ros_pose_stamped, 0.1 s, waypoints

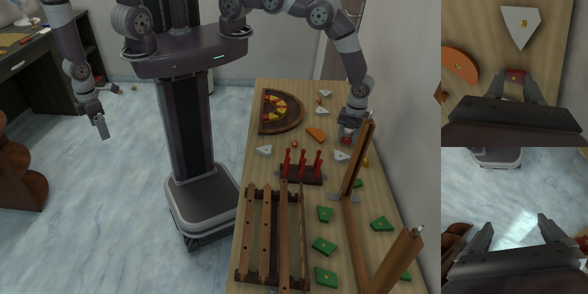R 152 -390 156, 0 0 -100, 98 21 0, 94. L 472 449 27, 0 0 -100, 79 61 0, 40. Base. Camera 1078 -322 745, -71 29 -65, 41 91 -4
right_pose: {position: {x: 0.1524, y: -0.3900, z: 0.1560}, orientation: {x: 0.630, y: 0.777, z: 0.001, w: 0.002}}
right_gripper: {position: 0.0940}
left_pose: {position: {x: 0.4715, y: 0.4487, z: 0.0267}, orientation: {x: -0.443, y: -0.896, z: -0.001, w: 0.002}}
left_gripper: {position: 0.0397}
base: {forward: 0.0000, left: 0.0000, turn_left: 0.000}

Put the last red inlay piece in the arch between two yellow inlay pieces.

right_pose: {position: {x: 0.1524, y: -0.3901, z: 0.1563}, orientation: {x: 0.625, y: 0.780, z: 0.004, w: 0.003}}
left_pose: {position: {x: 0.4532, y: 0.4397, z: 0.0716}, orientation: {x: -0.337, y: -0.941, z: -0.003, w: 0.001}}
left_gripper: {position: 0.0348}
base: {forward: 0.0006, left: 0.0001, turn_left: -0.001}
